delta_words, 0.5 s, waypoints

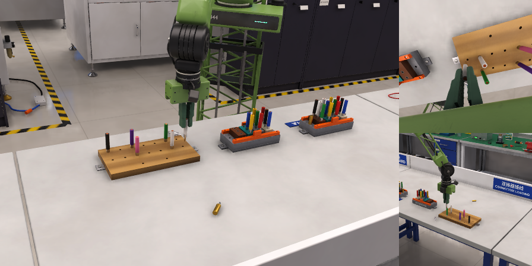R -8 506 1001, 0 100 0, -89 0 -46, 9. Base. Camera 583, 3 46 89, 100 -6 0

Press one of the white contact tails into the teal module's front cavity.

R right 108 up 34 away 53 tipaway 0 close 9 B500500500
